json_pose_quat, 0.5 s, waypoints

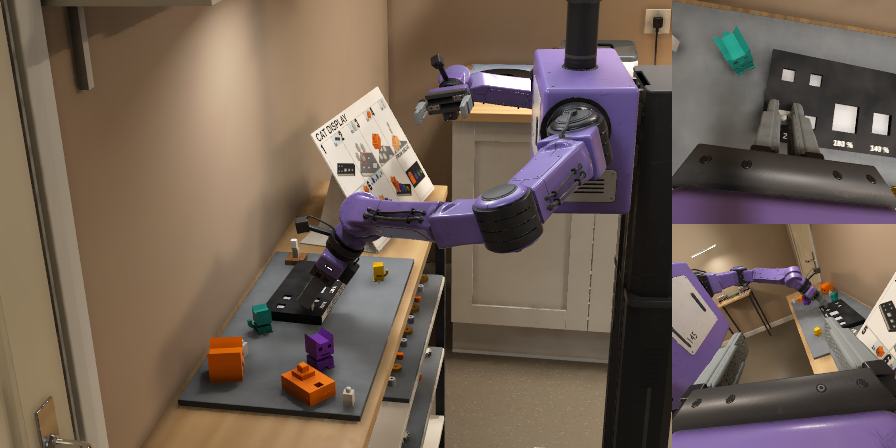R 326 -219 273, 15 99 -7, 97 -16 -19, 94. L 562 274 56, 55 -9 -83, -15 -99 0, 15. Base. Camera 260 1917 893, 13 -91 -38, -99 -13 -4
{"right": {"position": [0.326, -0.219, 0.273], "rotation": [0.490, -0.598, -0.422, -0.474], "gripper": 0.094}, "left": {"position": [0.562, 0.274, 0.056], "rotation": [0.023, 0.954, -0.074, 0.290], "gripper": 0.015}, "base": [0.000, 0.000, 0.000]}

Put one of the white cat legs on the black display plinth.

{"left": {"position": [0.562, 0.274, 0.052], "rotation": [0.022, 0.954, -0.073, 0.291], "gripper": 0.030}}
